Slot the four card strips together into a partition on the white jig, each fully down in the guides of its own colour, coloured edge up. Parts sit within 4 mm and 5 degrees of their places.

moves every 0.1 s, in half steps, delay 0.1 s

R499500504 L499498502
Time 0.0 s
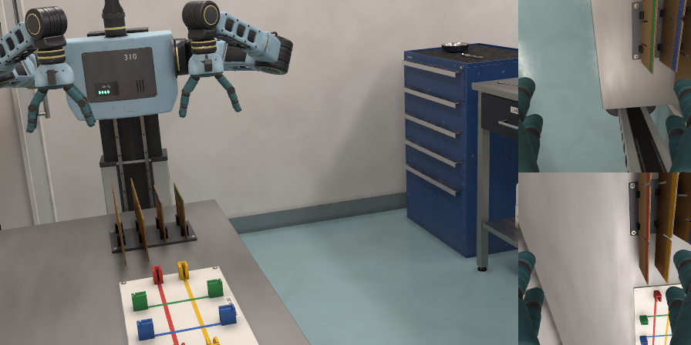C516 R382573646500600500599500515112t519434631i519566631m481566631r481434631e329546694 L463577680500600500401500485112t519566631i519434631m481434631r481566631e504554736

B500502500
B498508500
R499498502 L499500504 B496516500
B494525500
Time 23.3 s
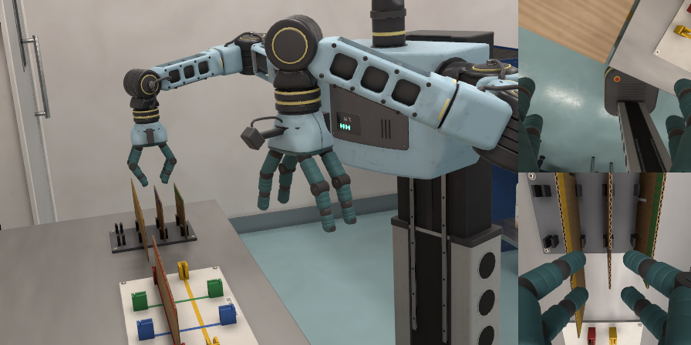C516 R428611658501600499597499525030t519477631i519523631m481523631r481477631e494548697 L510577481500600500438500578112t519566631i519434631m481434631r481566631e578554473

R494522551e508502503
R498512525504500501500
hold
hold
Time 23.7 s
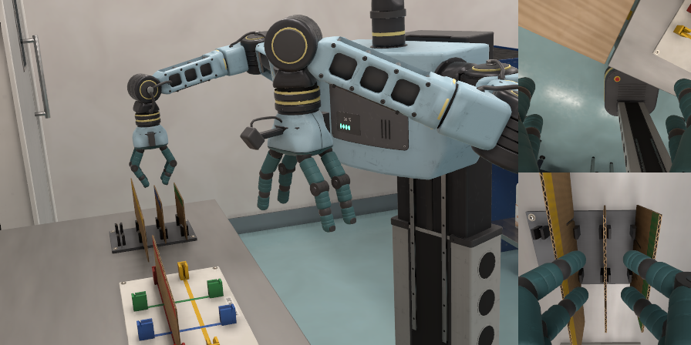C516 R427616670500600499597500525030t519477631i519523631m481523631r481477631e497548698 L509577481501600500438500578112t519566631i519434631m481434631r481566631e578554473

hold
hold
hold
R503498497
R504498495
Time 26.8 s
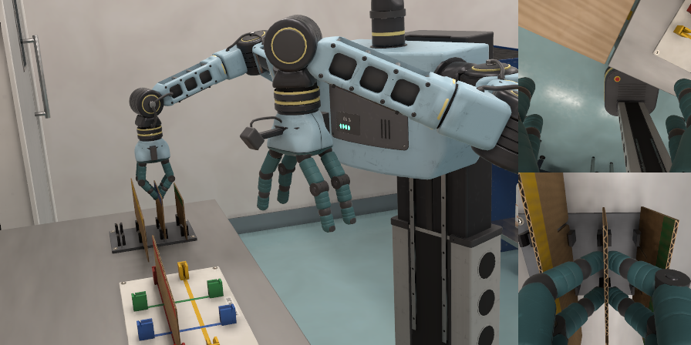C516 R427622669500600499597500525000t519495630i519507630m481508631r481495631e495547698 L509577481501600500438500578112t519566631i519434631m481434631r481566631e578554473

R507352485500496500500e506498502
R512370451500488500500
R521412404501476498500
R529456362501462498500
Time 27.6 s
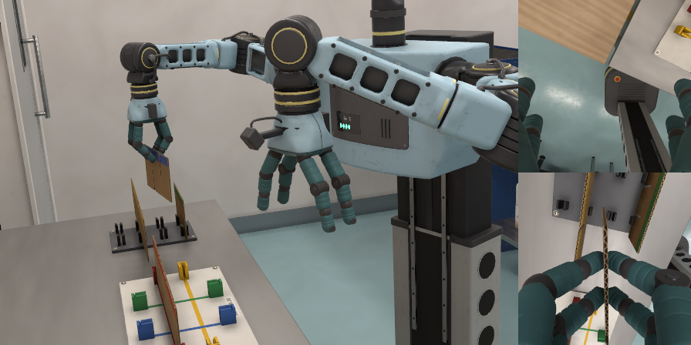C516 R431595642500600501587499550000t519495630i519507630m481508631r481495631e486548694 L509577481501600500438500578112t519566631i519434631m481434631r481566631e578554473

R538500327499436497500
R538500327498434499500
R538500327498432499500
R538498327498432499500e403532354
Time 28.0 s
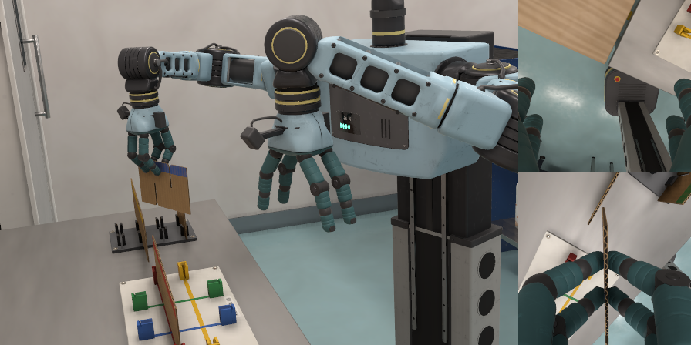C516 R437595613501600502564498577000t519495630i519507630m481508631r481495631e467554681 L509577481501600500438500578112t519566631i519434631m481434631r481566631e579554473

R538498327500432500500e418524342
R538498327500432500500e435516335
R538498327500434500500e452500332
R538498329498438499500e471488334
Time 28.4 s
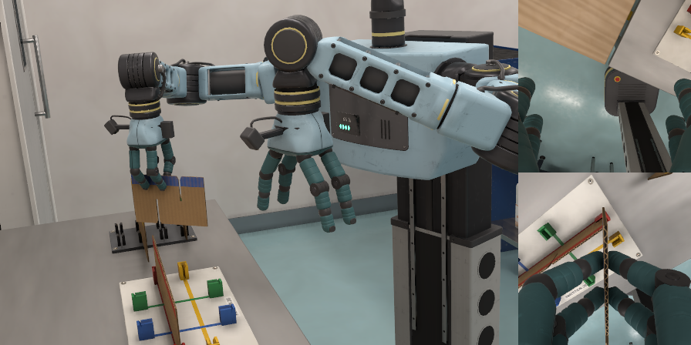C516 R442595584501600503529497596000t519495630i519507630m481508631r481495631e452559656 L509577481501600500438500578112t519566631i519434631m481434631r481566631e579554473

R538498329497440501500e487470337
R537500333497446501500t500518490e503470339
R535504339497452503500e523474343
R532512361497460503500
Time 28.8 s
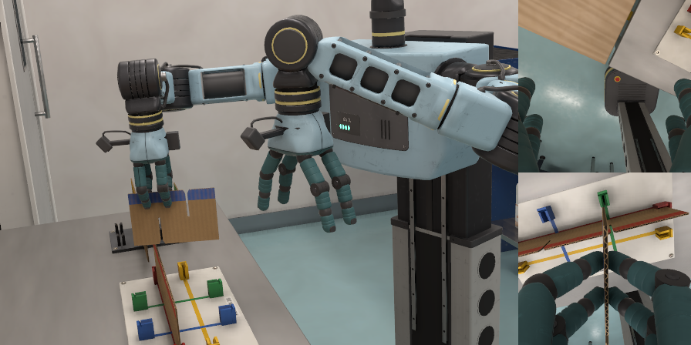C516 R447595555501600504494496600000t519495630i519507630m481508631r481495631e448556628 L510577481501600500438500578112t519566631i519434631m481434631r481566631e579554473

R525524394497472503500
R516526434497482503500
hold
R503508491
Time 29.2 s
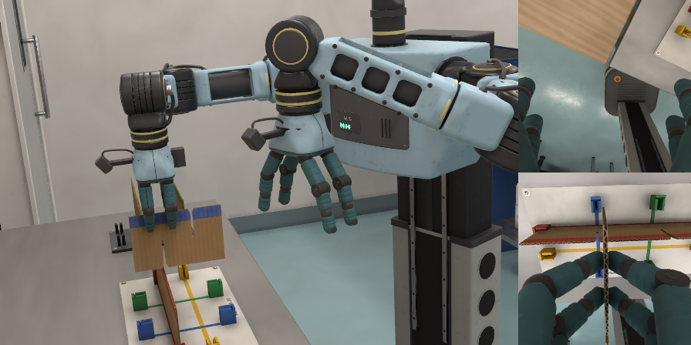C516 R451598535500600505476496597000t519495630i519507630m481508631r481495631e452554609 L510577480500600500438500578112t519566631i519434631m481434631r481566631e579553473

hold
hold
hold
hold
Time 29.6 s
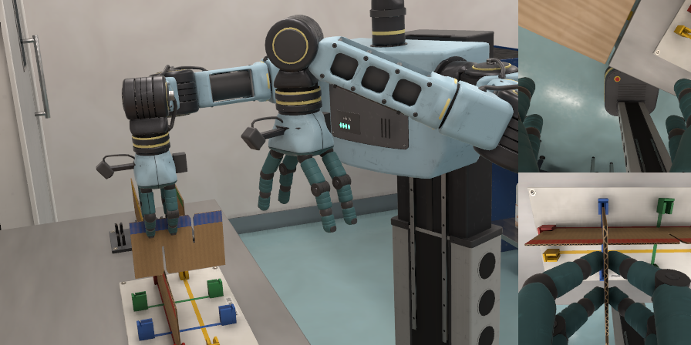C516 R451599534499600503474496597000t519495630i519507630m481508631r481495631e453555608 L510577480500600500438500578112t519566631i519434631m481434631r481566631e579553473

hold
R499500504
R498500506
hold
R501498504
hold
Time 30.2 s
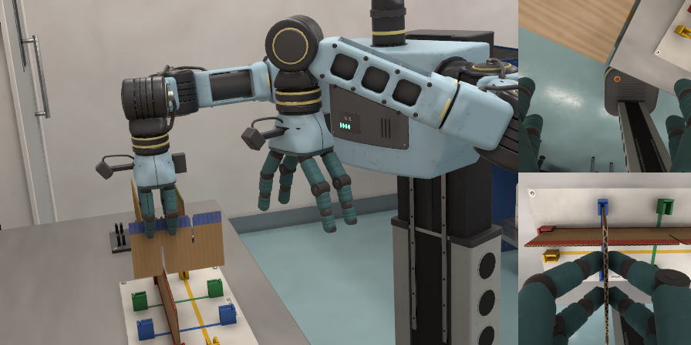C516 R451599534499600503474497597000t519495630i519507630m481508631r481495631e453555608 L510577480500600500438500578112t519566631i519434631m481434631r481566631e579553473

hold
R501506503499502497500
R501516503499504497500
R501528504
R501538504
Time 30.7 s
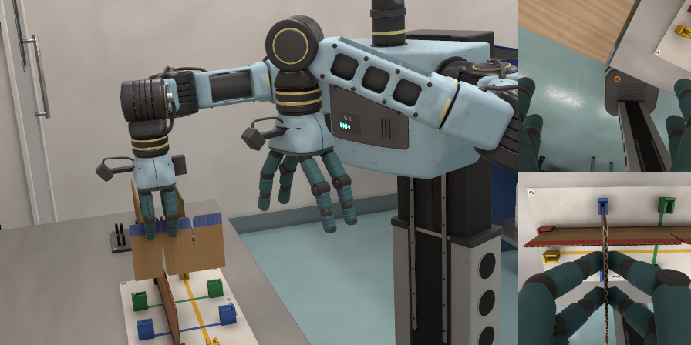C516 R451601534500600503475497597000t519495630i519507630m481508631r481495631e452555609 L510577480500600500438500578112t519566631i519434631m481434631r481566631e579553473

R501544503
R501548503
R501552503
R501552503
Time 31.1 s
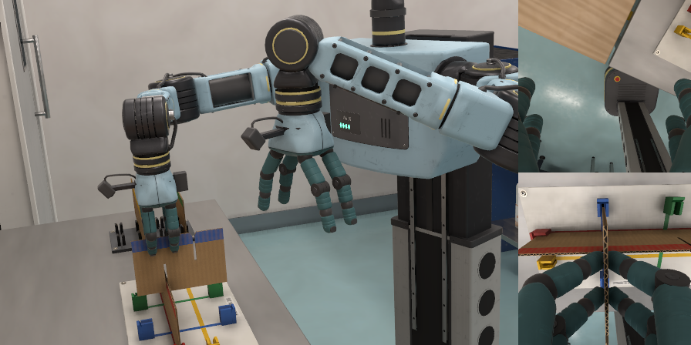C516 R451608534500600503476497597000t519495630i519507630m481508631r481495631e452558609 L510577480500600500438500578112t519566631i519434631m481434631r481566631e579553473

R501552503
R501548503
R501544503
R501542503
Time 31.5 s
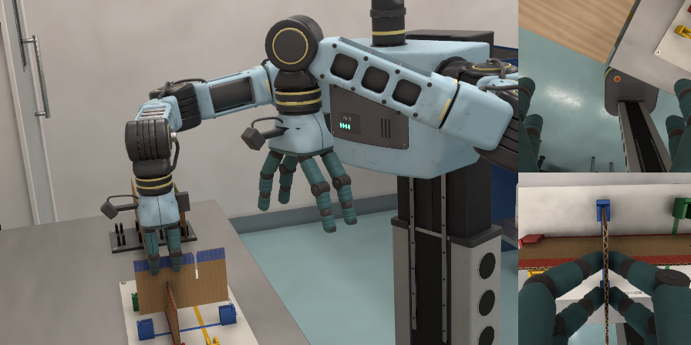C516 R451617534500600503476497597000t519495630i519507630m481508631r481495631e453562609 L510577480500600500438500578112t519566631i519434631m481434631r481566631e579553473

R501540503
R501538503
R501534504
R503528503
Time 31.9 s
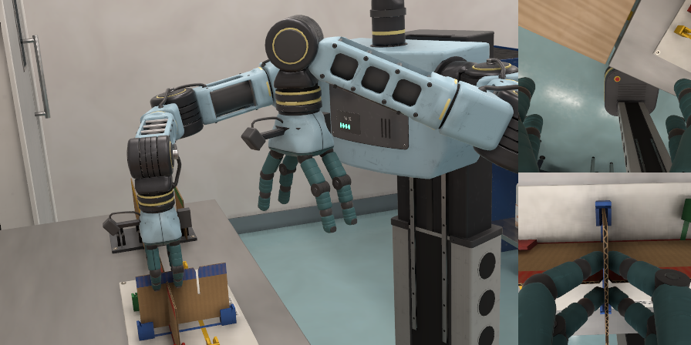C516 R451624534500600503476497597000t519494630i519507630m481508631r481495631e453565609 L510577480500600500438500578112t519566631i519434631m481434631r481566631e579553473

R503518503
R501508503
hold
hold
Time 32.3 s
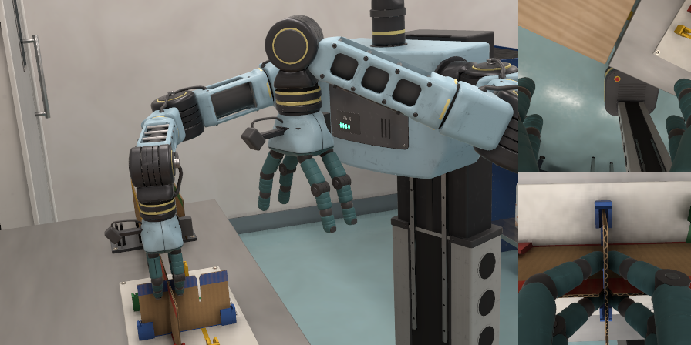C516 R451627534500600503476497597000t519494630i519507630m481507631r481495631e453567609 L510577480500600500438500578112t519566631i519434631m481434631r481566631e579553473

hold
Rt500509496i500484491m500483491r500517491
R501498503t500501500i500501500m500499500r500499500
R501496503t500498500i500502500m500502500r500498500
R501492503t500496500i500504500m500504500r500496500
R501470503t500489500i500510500m500510500r500488500
R500442506500502500500t500484500i500515500m500515499r500483499
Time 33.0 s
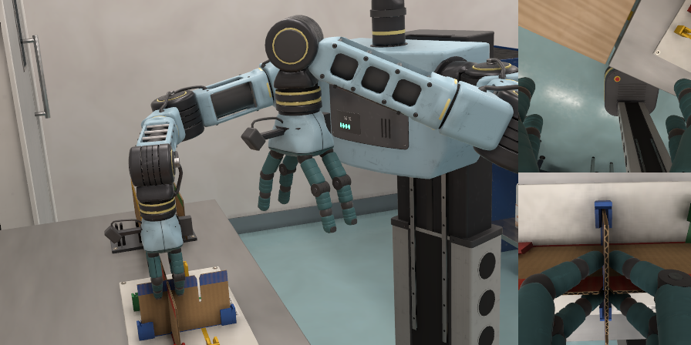C516 R451627534500600503476497597002t519492630i519510631m481510631r481492631e453567609 L510577480500600500438500578112t519566631i519434631m481434631r481566631e579553473

R493412527500510500500t500488500i500511500m500511500r500487500
R485398556500520500500t500494500m500506500
R473418601500532500500r500498500
R460450639501542498500
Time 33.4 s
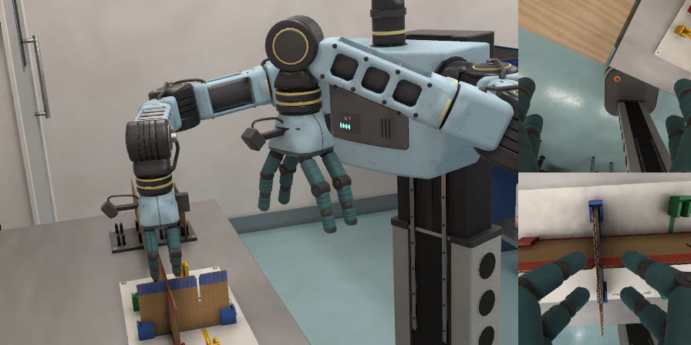C516 R450615538500600502481498598029t519477630i519523631m481523631r481478631e451562613 L510577480500600501438500578112t519566631i519434631m481434631r481566631e579553473

R452480663501552498500
R451494673501558498500
R451500673501562498500
R453502674503564499500
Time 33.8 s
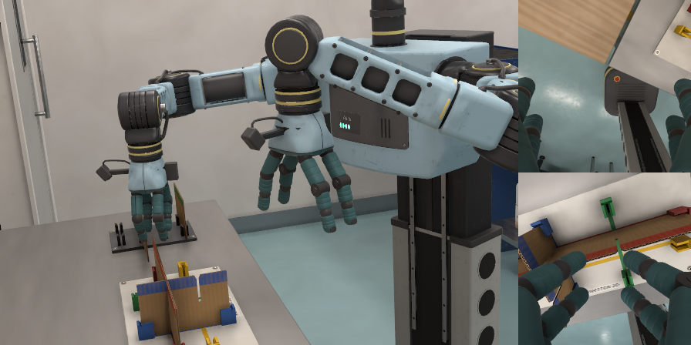C516 R443608562500600501508499600030t519477631i519523631m481523631r481477631e448560638 L510577481500600501438500578112t519566631i519434631m481434631r481566631e579553473

R453502674503568499500
R453502674503570499500
R453502674502572501500
R453502674502570501500
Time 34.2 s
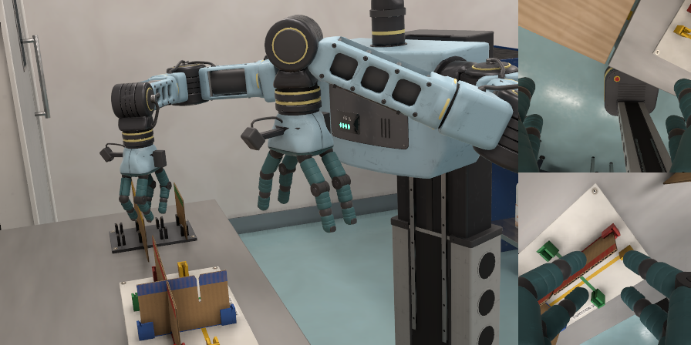C516 R435609591501600500545500590030t519477631i519523631m481523631r481477631e456558664 L510577481500600501438500578112t519566631i519434631m481434631r481566631e579554473

R453502674502570501500
R453502674502568501500e584478591
R451502673502564501500e580482575
R451504671502560501500e573490560
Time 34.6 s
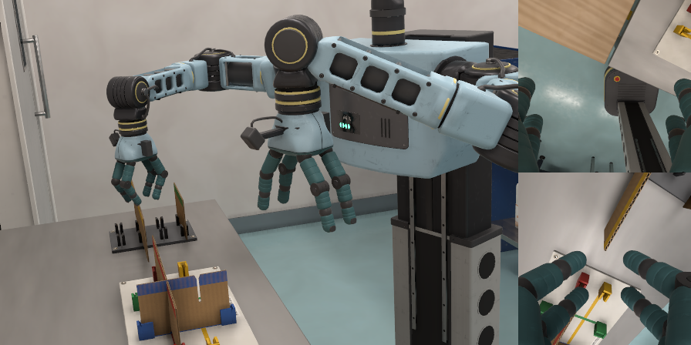C516 R427609620501600499576500565030t519477631i519523631m481523631r481477631e470554683 L510577481501600500438500578112t519566631i519434631m481434631r481566631e579554473

R453512666502554501500
R459522655502548501500
R466530628502538501500
R477534596502528501500
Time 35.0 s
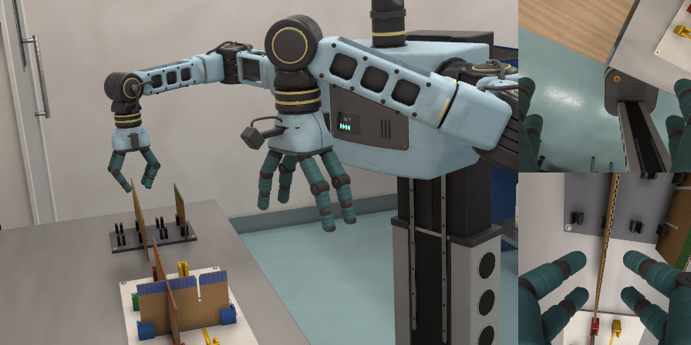C516 R419611648501600499593500537030t519477631i519523631m481523631r481477631e482552692 L510577481500600500438500578112t519566631i519434631m481434631r481566631e579554473

R486524554
R496512526
R499502508501502503500
hold
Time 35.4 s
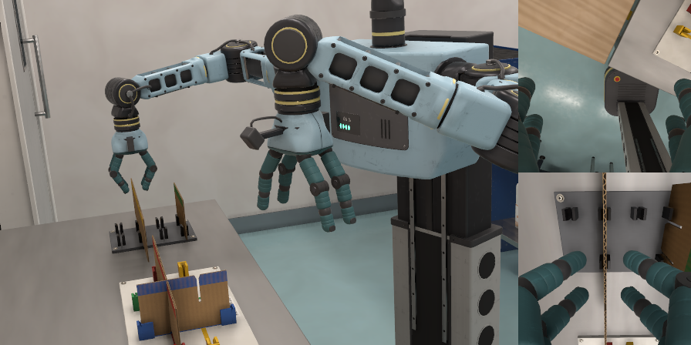C516 R416616660501600499597499525030t519477631i519523631m481523631r481477631e484551694 L509577481501600500438500578112t519566631i519434631m481434631r481566631e578554473

hold
hold
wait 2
R505498497
hold
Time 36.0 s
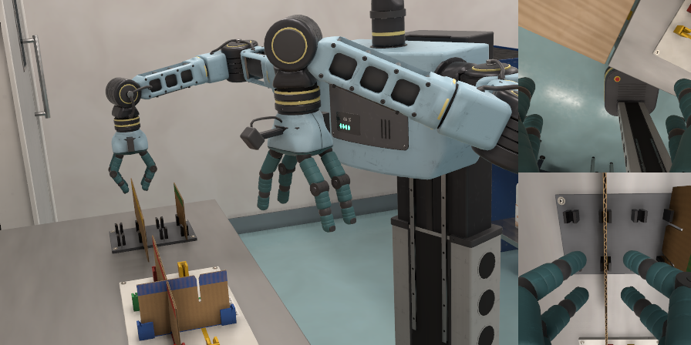C516 R416616660500600500597500525030t519477631i519523631m481523631r481477631e485551694 L509577481501600500438500578112t519566631i519434631m481434631r481566631e578554473

R505498497
hold
hold
R503512499t500504500i500496500m500495500r500505500
R503528499
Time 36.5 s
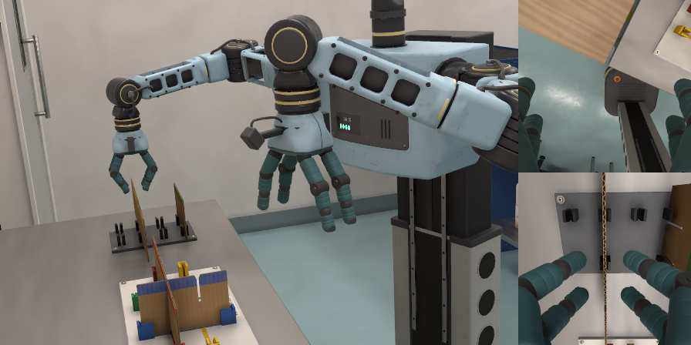C516 R416616660500600500597500525030t519477631i519523631m481523631r481477631e485551694 L509577481501600500438500578112t519566631i519434631m481434631r481566631e578554473

R504544499i500496500m500495500
R504550499t500504500i500496500m500495500r500505500
R504544501i500496500m500495500r500504500
R502532501t500504500i500496500m500495500r500505500
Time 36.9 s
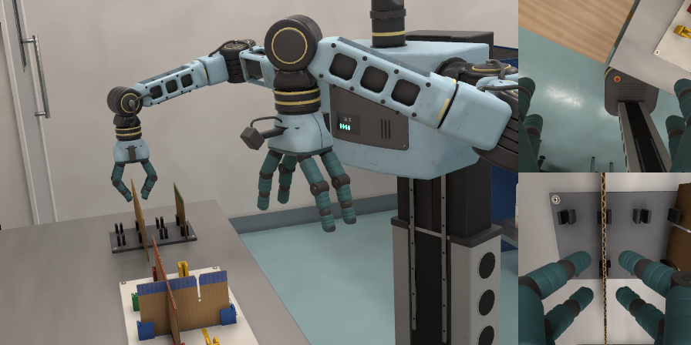C516 R416623660500600500597500525020t519483631i519518631m481517631r481483631e483552693 L509577481501600500438500578112t519566631i519434631m481434631r481566631e578554473

R503518499t500504500i500496500m500495500r500505500
Ri500496500m500495500r500504500
Rt500504500i500496500m500495500r500505500
Rt500504500i500496500m500495500r500505500
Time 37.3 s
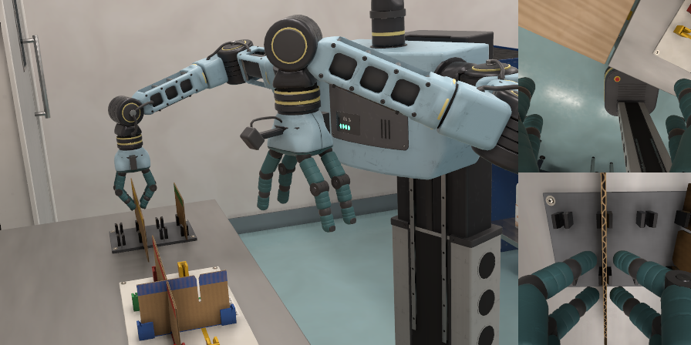C516 R416627660500600500597500525012t519487631i519514631m481512631r481488631e483552693 L509577481501600500438500578112t519566631i519434631m481434631r481566631e578554473

R504498501i500496500m500495500
Rt500504500i500496500m500495500r500505500
Rt500504501i500501501m500500499r500499500
Ri500502500m500500499r500500499
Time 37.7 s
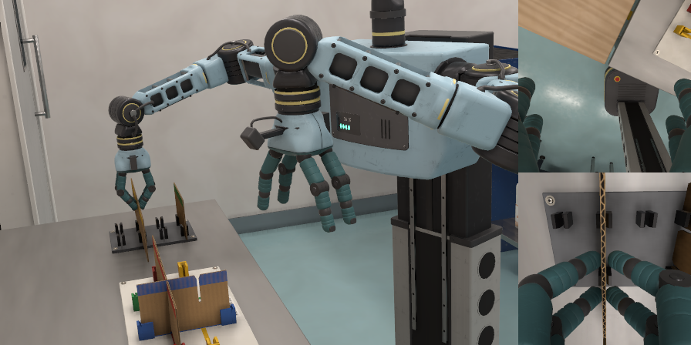C516 R417627660500600500597500525003t519491631i519510631m481508632r481491631e483552693 L509577481501600500438500578112t519566631i519434631m481434631r481566631e578554473

Rt500506497i500489495m500486493r500513494
Rt500512492i500477488m500473486r500524487
Rt500518488i500469481m500465477r500531480
Ri500472482m500467478
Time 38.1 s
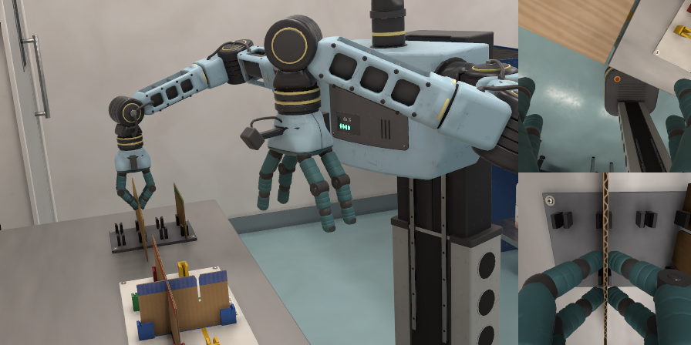C516 R417627660500600500597500525000t519493630i519507630m481507631r481493630e483552693 L509577481501600500438500578112t519566631i519434631m481434631r481566631e578554473

R503488499i500474483m500468478
R503470499
R503440499r500531479
R502406501e509498505
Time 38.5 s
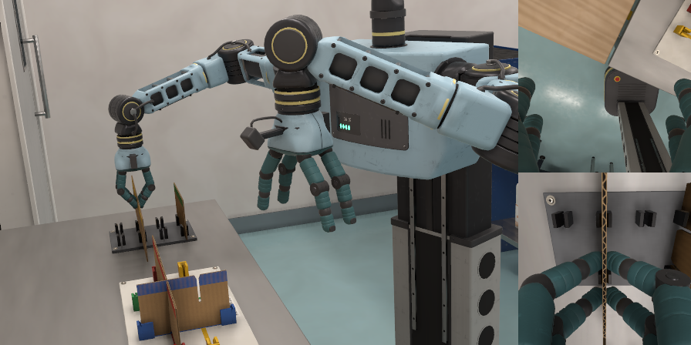C516 R417625660500600500597500525000t519494630i519506630m481506631r481493630e483552693 L509577481501600500438500578112t519566631i519434631m481434631r481566631e578554473

R505376497500498500500e507504504
R506354494500496500500
R518368466501478498500
R536408423503450499500
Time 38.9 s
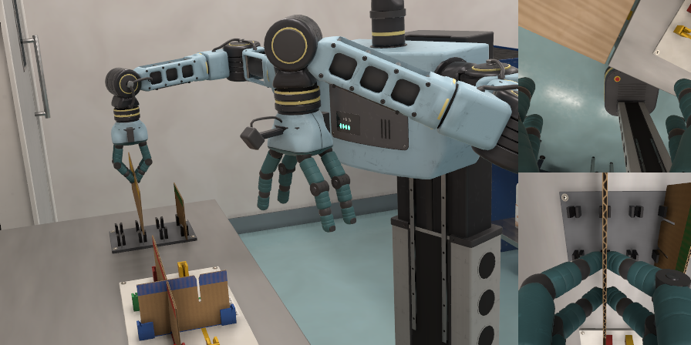C516 R417607659499600499597501526000t519494630i519506630m481506631r481493630e486551694 L509577481501600500438500578112t519566631i519434631m481434631r481566631e578554473

R550452388503424499500
R557480373501410498500
R556492377501406498500
R553496385501404498500
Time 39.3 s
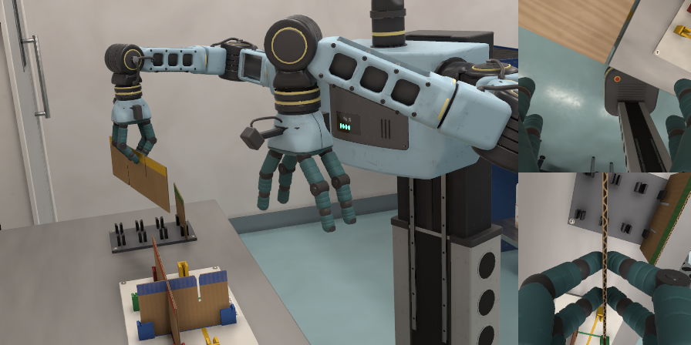C516 R423595644500600501582500558000t519494630i519506630m481506631r481493630e481551692 L509577481501600500438500578112t519566631i519434631m481434631r481566631e578554473

R551498391501404498500
R550500394499402497500
R547500398499402497500
R545500401501404498500
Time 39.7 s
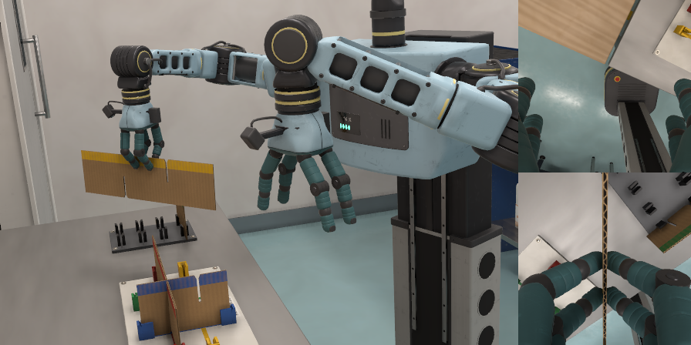C516 R430595625500600502539498592000t519494630i519506630m481506631r481493630e473553686 L509577481501600500438500578112t519566631i519434631m481434631r481566631e578554473

R545500403500404500500
R544498405500406500500
R544498405498404499500
R544498407500406500500e449506430
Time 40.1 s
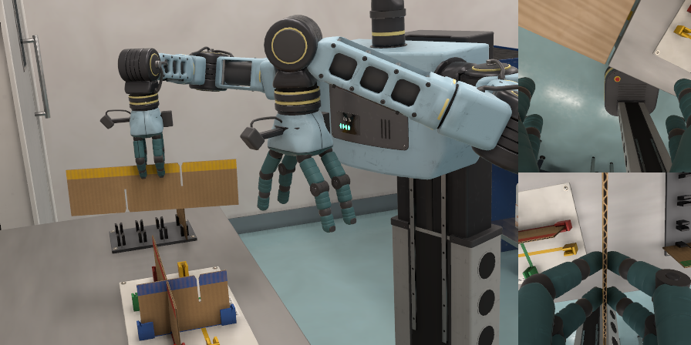C516 R437595608500600502483498599000t519494630i519506630m481506631r481493630e464555677 L509577481501600500438500578112t519566631i519434631m481434631r481566631e579554473

R544500405500404500500e452506423
R545498403500406500500e455504420
R545500401500406500500e458506410
R546498399500406500500
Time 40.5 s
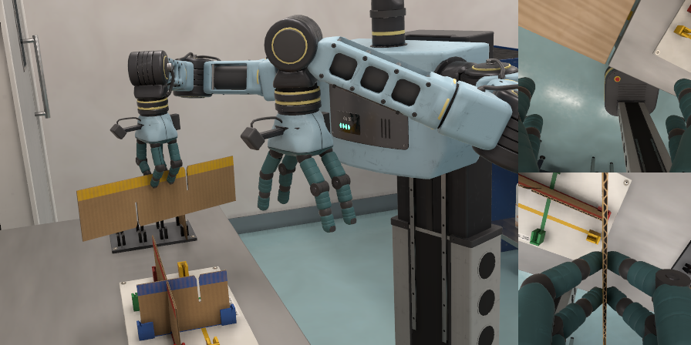C516 R444595592499600502433497575000t519494630i519506630m481506631r481493630e456556665 L510577481501600500438500578112t519566631i519434631m481434631r481566631e579554473

R547498396497406501500
R551498391497404501500
R552502387497406501500
R554504381500410500500
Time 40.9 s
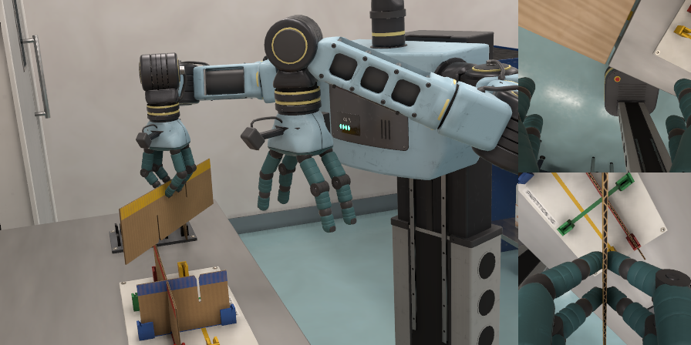C516 R452595572497600501402497521000t519494630i519506630m481506631r481493630e449557643 L510577481501600500438500578112t519566631i519434631m481434631r481566631e579554473

R551512392498424499500
R541522415497444501500
R527526446497464501500
R513518475
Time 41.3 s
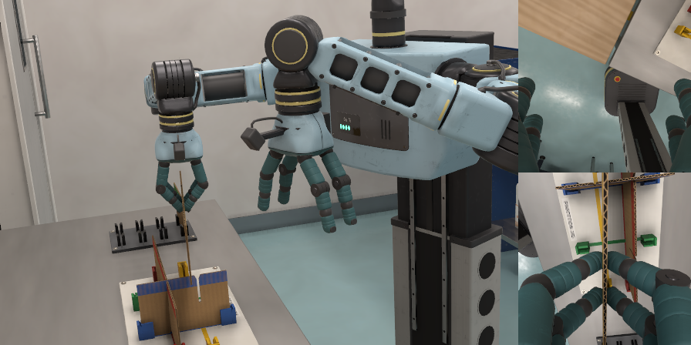C516 R459597555497600501402497482000t519494630i519506630m481506631r481493630e448558629 L510577480501600500438500578112t519566631i519434631m481434631r481566631e579554473

hold
hold
hold
hold
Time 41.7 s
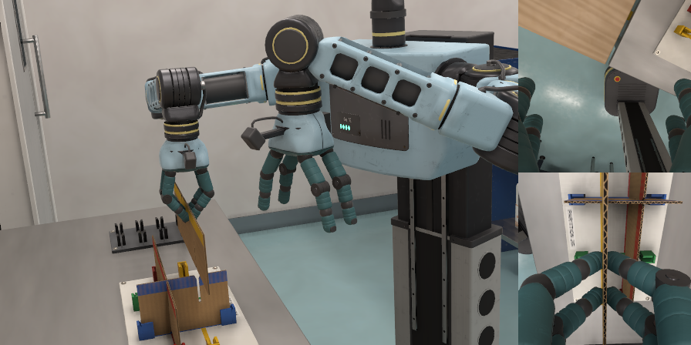C516 R460599552497600500404497474000t519494630i519506630m481506631r481493630e448559626 L510577481500600500438500578112t519566631i519434631m481434631r481566631e579554473

hold
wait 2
R501500504
hold
Rt500517490i500475484r500532478
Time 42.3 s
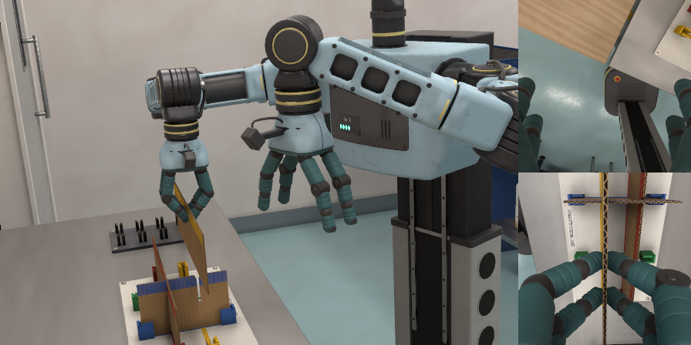C516 R460599552497600500403497474000t519494630i519506630m481506631r481493630e448559626 L510577481500600500438500578112t519566631i519434631m481434631r481566631e579554473

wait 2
R499506502502500501500
R499514502
R501526503
R501536503
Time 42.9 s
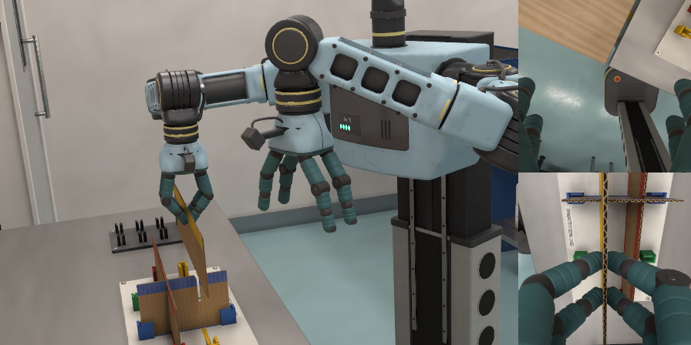C516 R460601552497600500403497474000t519494629i519507630m481506631r481494630e448559626 L510577481500600500438500578112t519566631i519434631m481434631r481566631e579554473

R501544503
R501548503
R501552503500498500500
R501552503
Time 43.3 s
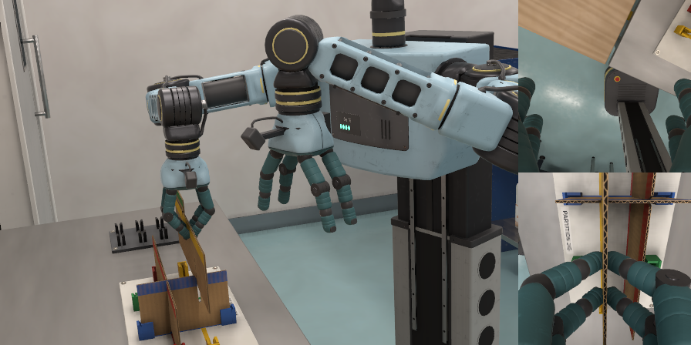C516 R460608552497600501403497474000t519494629i519507630m481506631r481494630e449562627 L510577481500600500438500578112t519566631i519434631m481434631r481566631e579554473

R501550503
R502546501500500500500
R503544503
R502542501
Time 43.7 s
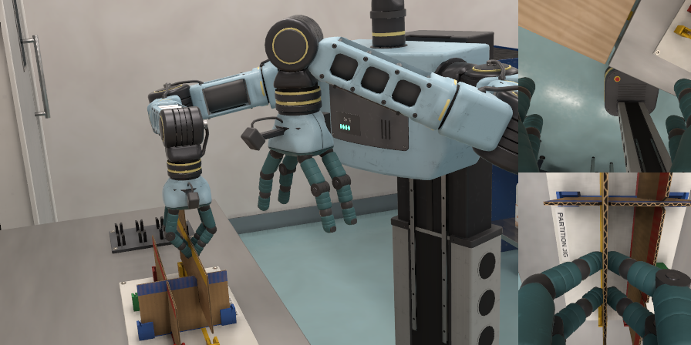C516 R460618552497600501404497474000t519494629i519507630m481506631r481494630e449566627 L510577481500600500438500578112t519566631i519434631m481434631r481566631e579554473

R501540503
R501538503
R501534503
R501530503
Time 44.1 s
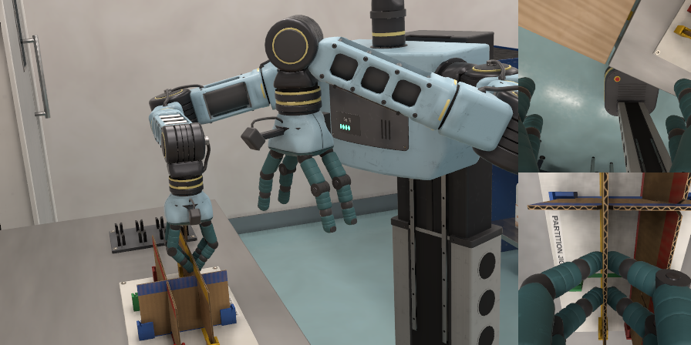C516 R460624552497600501404497474000t519494629i519507630m481506631r481494630e450568627 L510577480500600500438500578112t519566631i519434631m481434631r481566631e579554473

R502520501
hold
hold
hold
R501500503t500509495i500486493m500483491r500518490
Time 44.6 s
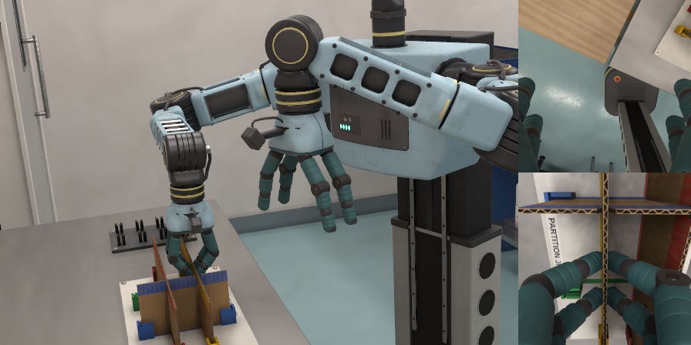C516 R460627552497600501404497474000t519494629i519507630m481506631r481494630e450570627 L510577481500600500438500578112t519566631i519434631m481434631r481566631e579554473

R501498503t500499500i500499500m500501500r500501500
Rt500498500i500502500m500502500r500498500
R501492503t500496500i500504500m500504500r500496500
R501470503t500489501i500511500m500512500r500489500
R500442506500504500500t500485501i500516500m500516499r500484500
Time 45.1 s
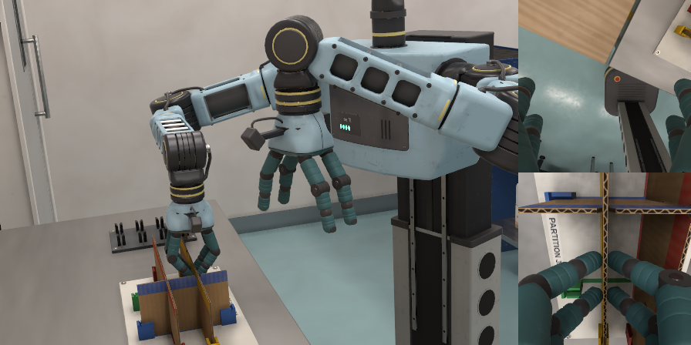C516 R460626552497600501404497474004t519490630i519510630m481510631r481490631e450570627 L510577480500600500438500578112t519566631i519434631m481434631r481566631e579554473

R496414526500520500500t500489501i500511501m500512500r500488500
R493400552500540500500
R484420594500564500500r500498500e494464587
R477452625501584498500e503472617
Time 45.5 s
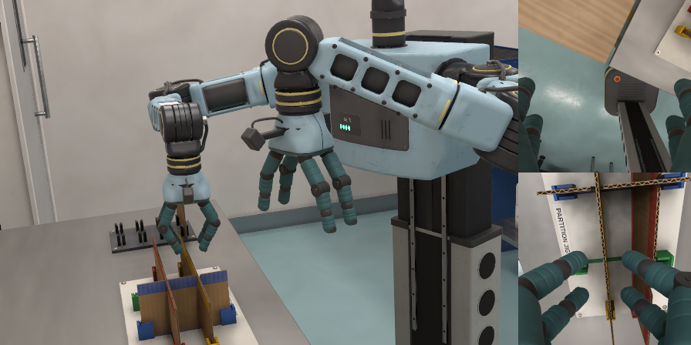C516 R459613557497600501401497487029t519477631i519522631m481523631r481477631e449565631 L510577480500600501438500578112t519566631i519434631m481434631r481566631e579554473

R474480641501594498500
R474494643501600498500
R476498635501600498500
R476500629501600498500
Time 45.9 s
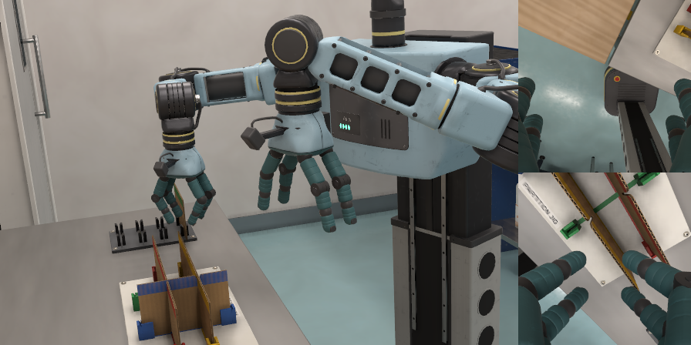C516 R455609580498600501408498540029t519477631i519523631m481523631r481477631e451561652 L510577481500600500438500578112t519566631i519434631m481434631r481566631e579554473

R478502623501600498500
R479502621501602498500
R479502620501602498500
R480500618501600498500
